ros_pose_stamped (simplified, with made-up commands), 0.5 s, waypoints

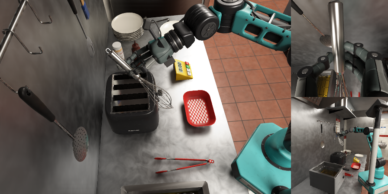R 540 312 1352, 40 83 -38, 72 -54 -43, 15, tips 0 -17 122, 19 14 122, 0 14 123, -19 13 123. Camera 240 542 1792, 40 -35 -85, -74 -67 -7
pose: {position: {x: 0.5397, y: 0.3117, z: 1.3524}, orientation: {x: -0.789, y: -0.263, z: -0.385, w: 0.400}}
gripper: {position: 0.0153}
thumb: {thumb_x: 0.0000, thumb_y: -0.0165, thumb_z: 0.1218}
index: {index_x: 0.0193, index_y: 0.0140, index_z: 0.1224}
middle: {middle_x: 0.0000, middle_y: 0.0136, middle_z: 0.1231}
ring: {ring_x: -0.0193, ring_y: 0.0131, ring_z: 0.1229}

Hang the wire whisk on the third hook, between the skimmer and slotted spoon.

pose: {position: {x: 0.5692, y: 0.3642, z: 1.4255}, orientation: {x: -0.793, y: -0.088, z: -0.383, w: 0.466}}
gripper: {position: 0.0010}
thumb: {thumb_x: 0.0000, thumb_y: -0.0027, thumb_z: 0.1166}
index: {index_x: 0.0193, index_y: 0.0089, index_z: 0.1204}
middle: {middle_x: 0.0000, middle_y: 0.0063, middle_z: 0.1203}
ring: {ring_x: -0.0193, ring_y: 0.0057, ring_z: 0.1201}
